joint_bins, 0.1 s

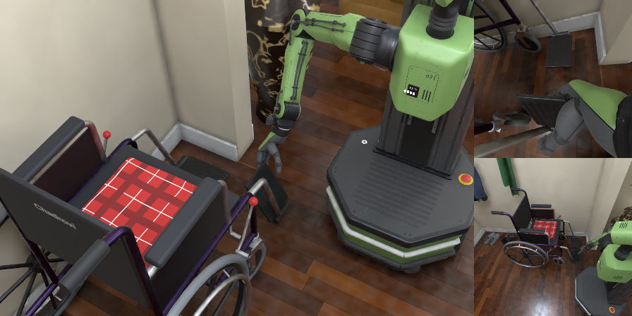R joints -55 51 101 -17 169, 223 -408 285, 67 47 -57, -4 -75 -66, 75, tips 15 2 124, 22 90 126, 4 93 125, -13 94 121. Torso joints 288. Camera 1314 212 1887, -52 -36 -77, -50 86 -6

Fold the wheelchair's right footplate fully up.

127 128 138 117 129 194 128 128 128 128 128 128 128 128 128 128 127 129 128
